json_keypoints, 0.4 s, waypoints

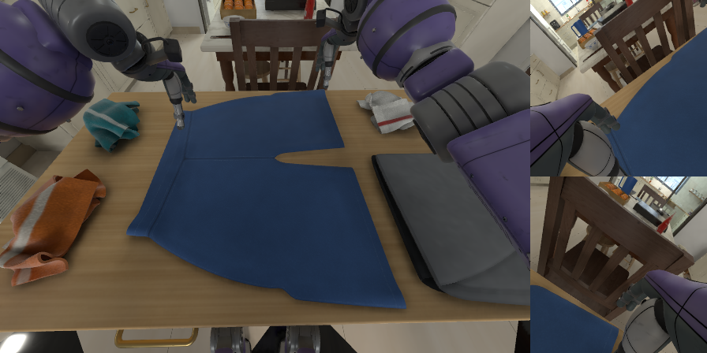R 781 -176 845, 0 0 -100, 100 2 0, 86, tips 15 -2 126, 21 97 126, 4 101 125, -12 100 122. L 581 186 859, 0 0 -100, -100 0 0, 87, tips 15 2 125, 21 -98 126, 4 -102 125, -12 -100 122. Base. Head 0 54. Camera 205 0 1119, 58 0 -81, 0 -100 0
{"right": {"points": [780.5, -175.4, 964.6, 728.2, -176.7, 844.4, 833.8, -174.8, 844.8], "thumb": [15.2, -1.9, 125.8], "index": [21.0, 96.6, 126.3], "middle": [4.0, 100.8, 125.4], "ring": [-12.4, 99.8, 121.6]}, "left": {"points": [581.1, 186.1, 979.0, 527.1, 185.7, 859.2, 634.1, 186.2, 858.8], "thumb": [15.0, 1.9, 125.1], "index": [21.0, -97.9, 126.2], "middle": [4.1, -102.2, 125.4], "ring": [-12.5, -99.9, 121.6]}, "base": [0.0, 0.0, 0.000], "head": [0.000, 0.951]}

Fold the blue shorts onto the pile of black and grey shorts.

{"right": {"points": [781.6, -175.4, 953.6, 732.0, -176.7, 833.4, 831.9, -174.9, 833.7], "thumb": [15.3, -0.2, 123.9], "index": [21.0, 93.1, 124.9], "middle": [4.1, 93.7, 125.3], "ring": [-12.4, 92.2, 121.6]}, "left": {"points": [612.4, 202.7, 963.5, 562.7, 202.2, 843.6, 661.8, 203.0, 843.5], "thumb": [15.1, -1.7, 124.2], "index": [21.0, -92.4, 125.7], "middle": [4.1, -94.4, 125.4], "ring": [-12.4, -92.4, 121.5]}, "base": [-0.1, 0.1, 0.000]}
